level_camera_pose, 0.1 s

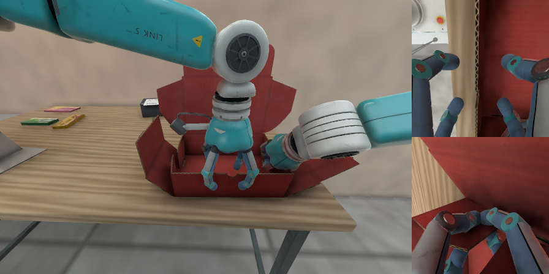R 177 253 344, -1 73 69, -69 49 -53, 2, tips 0 -7 122, 7 0 123, 0 8 122, -8 0 122. L 41 212 237, 1 100 0, -72 0 70, 62, tips 0 38 123, 38 0 123, 0 -37 123, -38 0 124. Base. Head -2 28. Camera 1066, 0 47 88, 100 0 0
R544563336499573569431549447002t500500500i500500500m500500500r500500500 L510553309501600500428500570062t500500500i500500500m500500500r500500500 B500500500 E500500

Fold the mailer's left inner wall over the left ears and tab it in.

R544563336499572569431550447000t500513492i478500485m501480486r520500487 L510553309500600500429500570062
